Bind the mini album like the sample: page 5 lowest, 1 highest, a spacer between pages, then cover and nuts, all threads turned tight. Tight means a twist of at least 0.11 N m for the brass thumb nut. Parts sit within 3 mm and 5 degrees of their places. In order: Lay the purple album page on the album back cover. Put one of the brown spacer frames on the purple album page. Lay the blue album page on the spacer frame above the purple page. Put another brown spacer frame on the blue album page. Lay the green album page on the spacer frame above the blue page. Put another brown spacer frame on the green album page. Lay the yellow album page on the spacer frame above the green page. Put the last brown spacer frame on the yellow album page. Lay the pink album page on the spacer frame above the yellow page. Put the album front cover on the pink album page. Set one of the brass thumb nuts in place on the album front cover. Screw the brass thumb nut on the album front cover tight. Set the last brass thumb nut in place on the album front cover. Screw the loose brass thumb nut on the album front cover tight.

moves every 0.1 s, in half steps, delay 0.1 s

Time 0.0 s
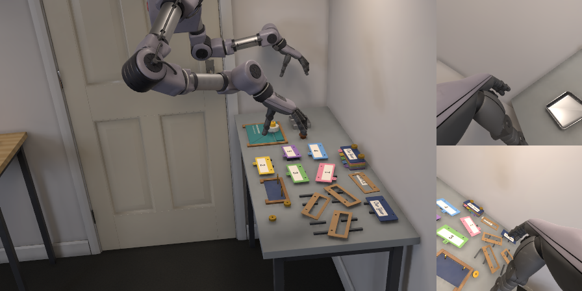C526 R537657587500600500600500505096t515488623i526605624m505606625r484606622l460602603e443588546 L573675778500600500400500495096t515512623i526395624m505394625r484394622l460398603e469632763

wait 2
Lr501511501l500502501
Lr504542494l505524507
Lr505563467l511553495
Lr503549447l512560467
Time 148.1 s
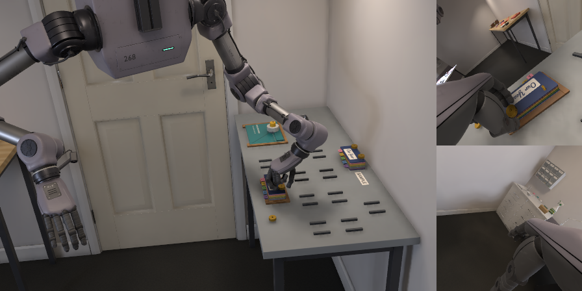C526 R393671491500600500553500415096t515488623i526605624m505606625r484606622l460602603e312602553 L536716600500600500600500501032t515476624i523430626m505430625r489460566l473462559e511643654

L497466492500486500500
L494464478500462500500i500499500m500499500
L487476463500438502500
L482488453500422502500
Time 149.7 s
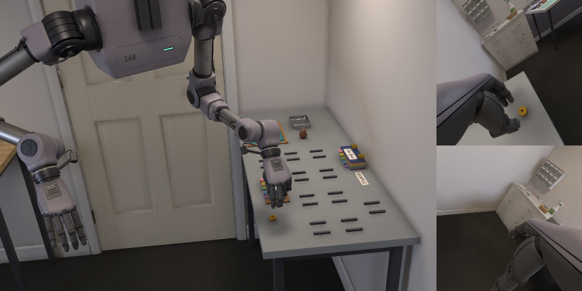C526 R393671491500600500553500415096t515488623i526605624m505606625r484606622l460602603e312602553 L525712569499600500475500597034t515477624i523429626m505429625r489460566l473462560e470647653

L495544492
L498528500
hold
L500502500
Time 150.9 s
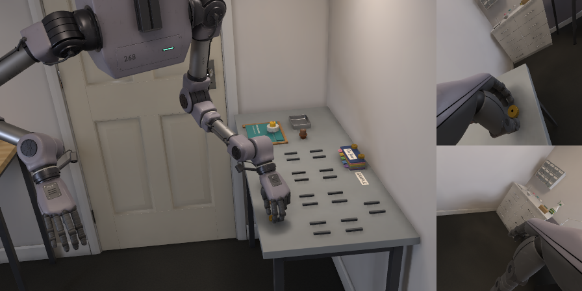C526 R393671491500600500553500415096t515488623i526605624m505606625r484606622l460602603e312602553 L524723567500600500462500592033t515477624i523430626m505429625r489460566l473462560e466648646

Lt500490500m500510500
Lt500496500i499507500m500505500
Lt500499499i500503499m500500499
Lt501490497i500506498m500503498r500500499l500500499
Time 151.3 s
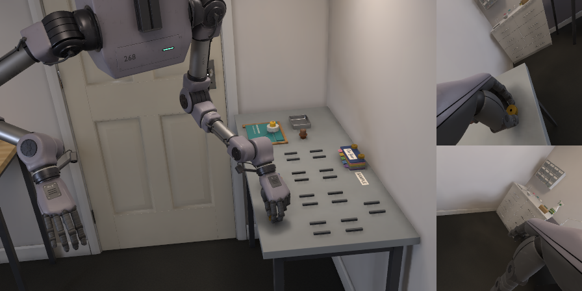C526 R393671491500600500553500415096t515488623i526605624m505606625r484606622l460602603e312602553 L524724567500600500462500593019t515471625i522437626m505437626r489460566l473462560e466648646

Lt502480494i499509497m500507497r500500497l500500497
Lt502482494
L500496500t502484495r500500497l500500498
L500482500t502484495i499510497m500508497r500500497l500500498
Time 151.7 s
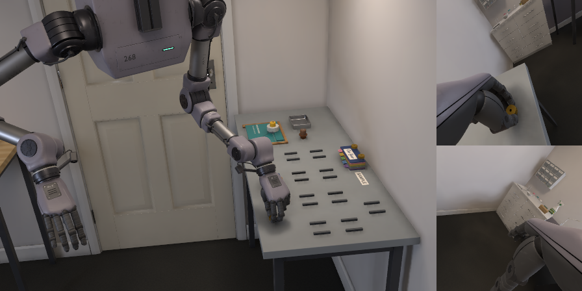C526 R393671491500600500553500415096t515488623i526605624m505606625r484606622l460602603e312602553 L524724567500600500462500593017t515469624i522437626m505437625r489460563l473462557e466648646

L500464502l500500498
L502440504500496500500m500509497r500500497l500500498
L505424508500486500500t502483494i499511496l500499498
L512436519500460500500r500499497l500499498
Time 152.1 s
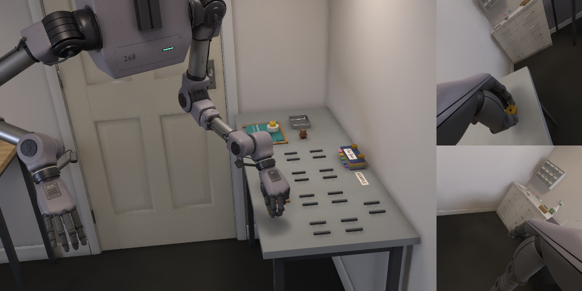C526 R393671491500600500553500415096t515488623i526605624m505606625r484606622l460602603e312602553 L524717567500600500461500592017t515469624i522438626m505437625r489460560l473462555e464647648

L517460533500436502500t502480493i499512496m500510496l500499498
L519482541500422502500t503477492i499512496m500510495r500499498l500499498
L522494542500422500500r500499499
L520500545502422498500r500499499l500499499
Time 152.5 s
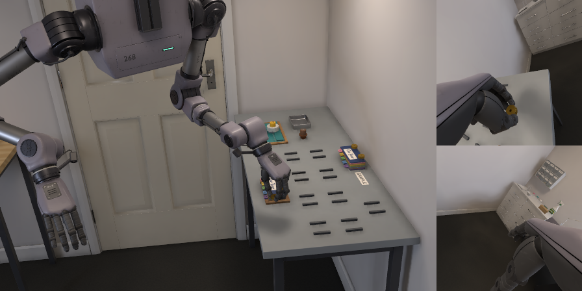C526 R393671491500600500553500415096t515488623i526605624m505606625r484606622l460602603e312602553 L527707573499600500430500571016t515469624i522438625m505438625r488459557l473461552e456644649

L518502549502420498500m500510496r500498499
L514502551502420500500
L511502557500418500500
L507502562500420500500
